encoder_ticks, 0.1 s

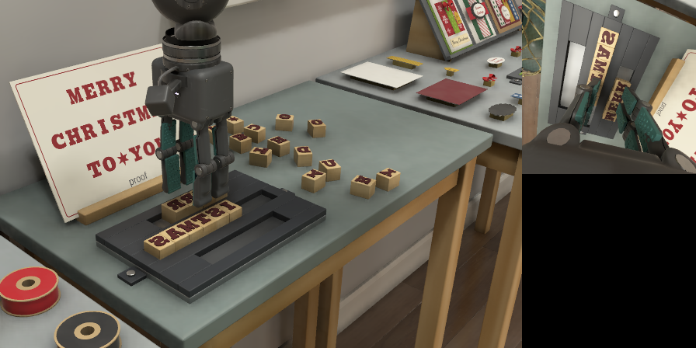R joints 135 -11 52 99 -38 -50 138, 576 268 825, 0 0 -100, 90 43 0, 39. Torso joints 453. Camera -105 499 1195, 81 -38 -45, -41 -91 2
3586,1924,2637,3174,1615,1478,3613,39,453

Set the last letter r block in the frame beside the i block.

3603,1974,2617,3240,1597,1501,3578,39,454
